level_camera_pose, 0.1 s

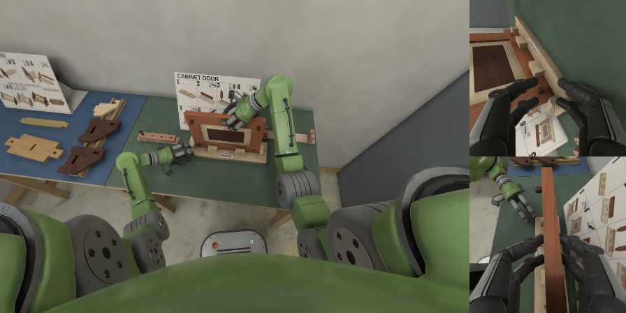R -32 573 467, -65 75 11, 15 -1 99, 16, tips 19 -10 144, 18 21 148, -18 21 148, -18 -11 143. L -219 751 416, 75 50 44, -50 86 -13, 30, tips 19 23 146, 18 -23 147, -18 -22 147, -18 23 147. Base. Head -5 62. Camera 815, 0 88 47, 100 0 0
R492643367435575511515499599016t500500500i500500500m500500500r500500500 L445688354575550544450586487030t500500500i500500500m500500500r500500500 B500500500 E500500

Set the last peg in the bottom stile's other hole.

R492644366435576510515500599000t500523486i499464483m499465484r500530480 L440686356574545550461589476029i500501500m500501500
